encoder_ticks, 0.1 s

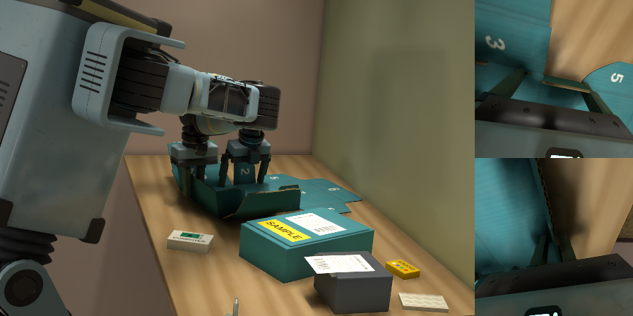R joints 97 -1 -101 80 78 -77 6, 432 78 828, 1 0 -100, -98 21 -1, 23. L joints 98 0 -104 38 80 -79 -60, 625 112 817, 5 25 -97, 98 -21 0, 110. Torso joints 456. Base. Camera -708 -1408 1444, 63 73 -27, 77 -64 7
3153,2033,894,2953,2935,1174,2112,23,3161,2045,863,2477,2958,1154,1370,110,456,0,0,2048

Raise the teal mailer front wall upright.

3154,2033,895,2948,2936,1174,2107,0,3154,2045,859,2475,2955,1165,1370,110,455,0,0,2048
